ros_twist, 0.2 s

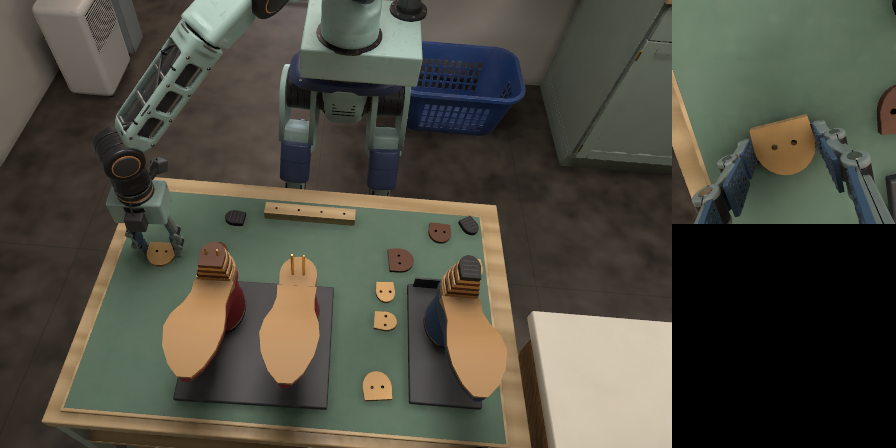R 506 -352 34, 0 0 -100, -6 100 0, 58. Base. Camera 1050 5 932, -58 0 -82, -7 100 5

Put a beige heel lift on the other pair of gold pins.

twist: {linear: {x: 0.001, y: 0.002, z: 0.067}, angular: {x: 0.00, y: 0.00, z: 0.04}}
gripper: {position: 0.047}
cmd_vel: {linear: {x: 0.000, y: 0.000}, angular: {z: 0.00}}
